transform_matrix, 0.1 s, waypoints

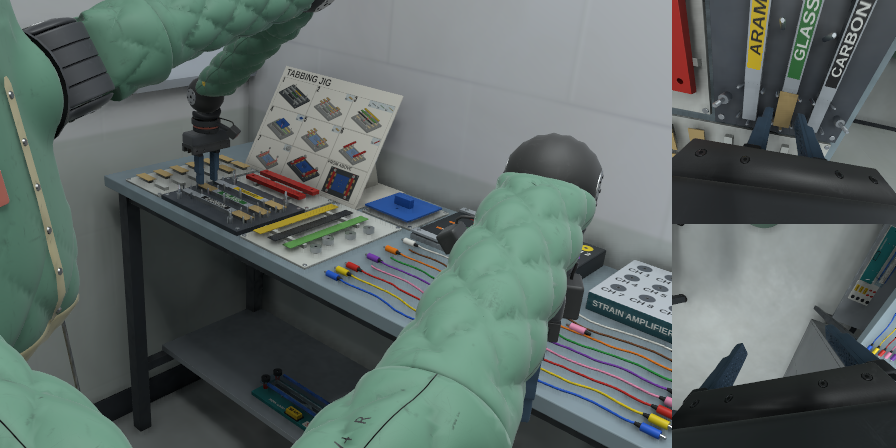R 721 -6 1073, 0 0 -100, 0 100 0, 110. L 25 983 866, 0 0 -100, -54 -84 0, 31. Base. Camera 636 -672 1500, -15 91 -39, 98 19 5
right matrix: -1.000 0.000 -0.002 0.721 0.000 1.000 -0.001 -0.006 0.002 -0.001 -1.000 1.073; gripper: 0.110
left matrix: 0.841 -0.542 -0.001 0.025 -0.542 -0.841 0.003 0.983 -0.002 -0.002 -1.000 0.866; gripper: 0.031
base: 0.000 0.000 0.000

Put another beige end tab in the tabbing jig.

right matrix: -1.000 0.000 -0.001 0.721 0.000 1.000 0.001 -0.007 0.001 0.001 -1.000 1.072
left matrix: 0.841 -0.541 0.006 0.025 -0.541 -0.841 -0.001 0.991 0.006 -0.002 -1.000 0.884; gripper: 0.036
